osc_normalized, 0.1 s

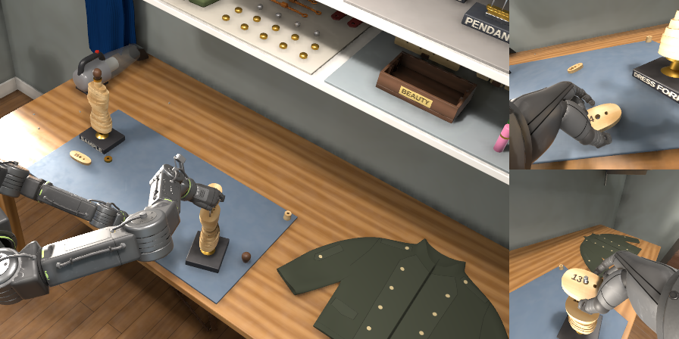R 687 -151 289, 47 30 -83, 57 -82 2, 31, tips 13 9 104, 13 68 105, 6 38 52, -9 36 47, -18 35 43. L 580 14 26, 24 -44 -86, -87 -49 0, 39, tips 12 -4 104, 12 -74 106, 5 -37 63, -8 -34 55, -18 -33 50. Base. Camera -123 -1049 1596, 53 49 -70, 75 -65 11

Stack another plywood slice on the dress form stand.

[0.001, -0.001, -0.023, -0.033, 0.057, 0.000, 0.60, 0.005, 0.007, 0.000, 0.000, 0.000, 0.000, 0.000, 0.000, 0.000, 0.000, 0.000, 0.000, 0.000, 0.000, 0.000, 0.001, 0.002, -0.003, 0.000, 0.000, 0.000, 0.30, 0.000, -0.032, 0.000, 0.000, 0.032, 0.000, 0.000, 0.000, 0.000, 0.000, 0.000, 0.000, 0.000, 0.000, 0.000, 0.000, 0.000, 0.000]
